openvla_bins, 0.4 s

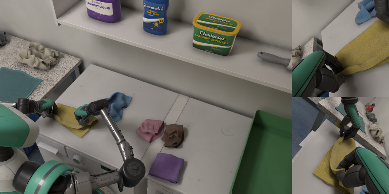R -309 134 1486, -4 67 74, -85 -42 32, 0, tips 14 44 122, 18 58 125, 3 57 125, -12 51 122, -27 54 110. L -485 95 1557, 4 62 78, -47 70 -54, 3, tips 17 -41 122, 22 -60 125, 5 -59 125, -13 -56 122, -28 -58 109. Base. Camera 2066, 0 -69 -72

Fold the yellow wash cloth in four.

128 128 128 128 128 128 0 128 128 128 128 128 128 128 128 128 128 128 128 128 128 128 128 122 122 124 130 131 0 128 126 127 128 130 128 128 129 128 128 130 128 128 129 128 128 128 128
